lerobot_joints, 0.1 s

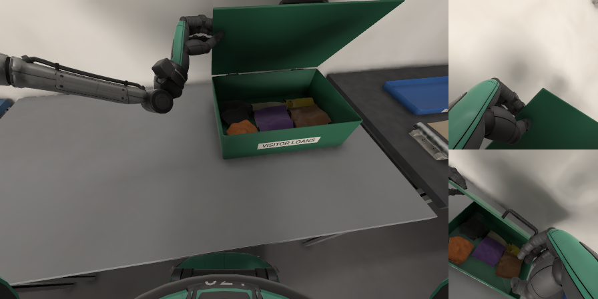R joints 147 50 -106 92 106 -87 33, 502 -217 425, -15 -2 -99, 98 14 -15, 31, tips 15 24 124, 21 70 126, 4 70 125, -13 71 122, -28 73 109. L joints 118 37 -133 108 131 64 26, 600 13 316, 50 -87 0, -66 -38 -64, 0, tips 14 -40 123, 18 -54 125, 3 -55 124, -13 -56 122, -28 -53 109. Torso joints 232. Base. Head 0 46. Camera 139 -1 474, 59 0 -81, 0 -100 0
{"right_j1.pos": 146.7, "right_j2.pos": 50.3, "right_j3.pos": -106.0, "right_j4.pos": 91.6, "right_j5.pos": 106.0, "right_j6.pos": -87.2, "right_j7.pos": 32.5, "right_grip.pos": 32, "right_thumb_x.pos": 15.0, "right_thumb_y.pos": 23.8, "right_thumb_z.pos": 124.0, "right_index_x.pos": 20.8, "right_index_y.pos": 69.8, "right_index_z.pos": 125.6, "right_middle_x.pos": 4.0, "right_middle_y.pos": 69.9, "right_middle_z.pos": 125.0, "right_ring_x.pos": -12.6, "right_ring_y.pos": 70.8, "right_ring_z.pos": 121.5, "right_little_x.pos": -27.8, "right_little_y.pos": 72.6, "right_little_z.pos": 108.7, "left_j1.pos": 118.3, "left_j2.pos": 36.6, "left_j3.pos": -133.3, "left_j4.pos": 107.8, "left_j5.pos": 131.0, "left_j6.pos": 64.4, "left_j7.pos": 26.4, "left_grip.pos": 0, "left_thumb_x.pos": 14.1, "left_thumb_y.pos": -39.9, "left_thumb_z.pos": 123.1, "left_index_x.pos": 18.0, "left_index_y.pos": -54.1, "left_index_z.pos": 124.5, "left_middle_x.pos": 3.5, "left_middle_y.pos": -55.2, "left_middle_z.pos": 123.9, "left_ring_x.pos": -13.0, "left_ring_y.pos": -55.6, "left_ring_z.pos": 122.1, "left_little_x.pos": -27.9, "left_little_y.pos": -53.5, "left_little_z.pos": 109.0, "t1.pos": 232.2, "forward.pos": 0.0, "left.pos": 0.0, "turn_left.pos": 0.0, "pan.pos": 0.0, "tilt.pos": 45.7}

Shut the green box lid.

{"right_j1.pos": 146.2, "right_j2.pos": 49.4, "right_j3.pos": -105.9, "right_j4.pos": 90.5, "right_j5.pos": 106.0, "right_j6.pos": -87.0, "right_j7.pos": 32.3, "right_grip.pos": 33, "right_thumb_x.pos": 15.1, "right_thumb_y.pos": 23.5, "right_thumb_z.pos": 124.1, "right_index_x.pos": 20.8, "right_index_y.pos": 69.6, "right_index_z.pos": 125.6, "right_middle_x.pos": 4.0, "right_middle_y.pos": 69.6, "right_middle_z.pos": 125.0, "right_ring_x.pos": -12.6, "right_ring_y.pos": 70.3, "right_ring_z.pos": 121.5, "right_little_x.pos": -27.8, "right_little_y.pos": 72.4, "right_little_z.pos": 108.7, "left_j1.pos": 118.2, "left_j2.pos": 36.8, "left_j3.pos": -133.4, "left_j4.pos": 107.7, "left_j5.pos": 130.6, "left_j6.pos": 64.3, "left_j7.pos": 27.1, "left_grip.pos": 0, "left_thumb_x.pos": 19.3, "left_thumb_y.pos": -66.7, "left_thumb_z.pos": 110.0, "left_index_x.pos": 19.7, "left_index_y.pos": -37.2, "left_index_z.pos": 116.5, "left_middle_x.pos": 4.7, "left_middle_y.pos": -50.4, "left_middle_z.pos": 121.8, "left_ring_x.pos": -12.2, "left_ring_y.pos": -53.6, "left_ring_z.pos": 121.1, "left_little_x.pos": -27.9, "left_little_y.pos": -53.4, "left_little_z.pos": 109.0, "t1.pos": 232.2, "forward.pos": 0.1, "left.pos": -0.3, "turn_left.pos": 0.0, "pan.pos": 0.0, "tilt.pos": 45.6}
